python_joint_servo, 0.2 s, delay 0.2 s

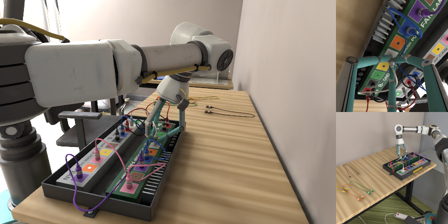R joints 141 91 -123 104 -73 100 57, 403 -406 58, -19 26 -95, -71 62 32, 7, tips 0 -11 198, 4 7 198, -9 6 199. Torso joints 152. Base. Camera 187 -887 346, 44 82 -36, 89 -46 2
arm.servo_j([2.460, 1.591, -2.144, 1.813, -1.269, 1.742, 0.990])
arm.gripper.move(0.007)
arm.move_thumb(0.000, -0.011, 0.198)
arm.move_index(0.004, 0.007, 0.198)
arm.move_middle(-0.009, 0.006, 0.199)
torso.move(0.152)
base.move(0.000, 0.000, 0.000)

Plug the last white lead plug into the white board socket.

arm.servo_j([2.481, 1.610, -2.107, 1.891, -1.336, 1.751, 1.051])
arm.gripper.move(0.025)
arm.move_thumb(0.000, -0.019, 0.200)
arm.move_index(0.018, 0.009, 0.200)
arm.move_middle(-0.016, 0.009, 0.199)
